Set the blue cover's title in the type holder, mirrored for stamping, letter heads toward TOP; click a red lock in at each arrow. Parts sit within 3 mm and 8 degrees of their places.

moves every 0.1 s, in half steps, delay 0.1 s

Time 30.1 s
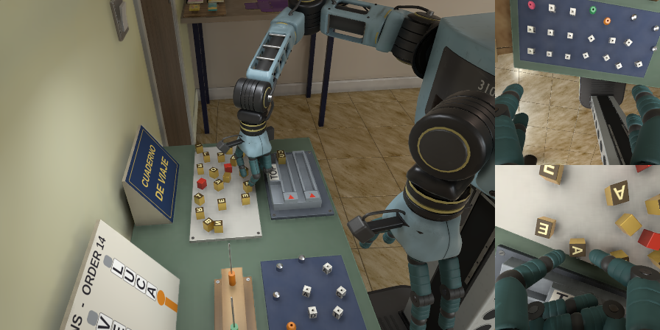C539 R500646422500600500450500587024t519480630i519520631m481481581r481512605e535565486 L549602317500600500478500597112t519566631i519434631m481434631r481566631e608555269

R503526503
hold
hold
R502500501
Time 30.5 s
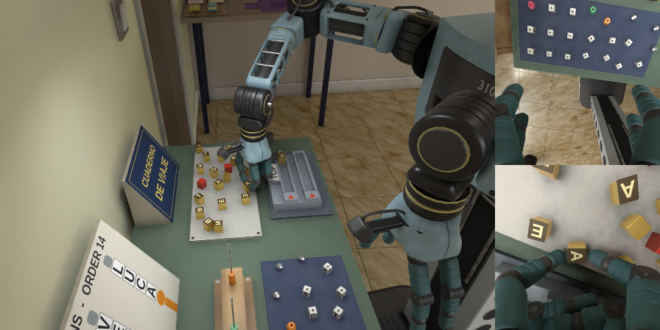C539 R500650423500600500450500586024t519480630i519520631m481481581r481512605e534566485 L549602317500600500478500597112t519566631i519434631m481434631r481566631e608555269

R502500501
hold
Rt500505500i500495500
hold
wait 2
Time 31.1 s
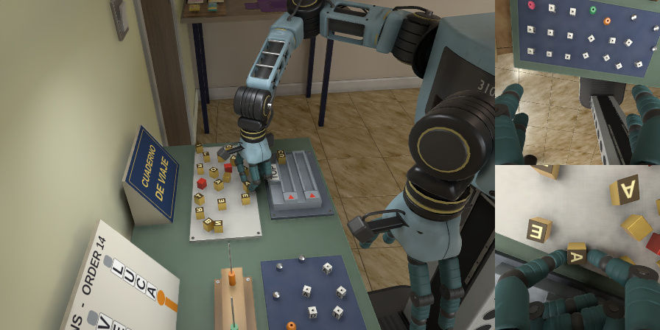C539 R500650423500600500450500586017t519484631i519517631m481481581r481512605e534567485 L549602317500600500478500597112t519566631i519434631m481434631r481566631e608555269

Rt500503501i500497500
Rt500504501i500495500
Rt500505501i500494500
Ri500493499
Rt500505498i500492498
Rt500504496i500491496
hold
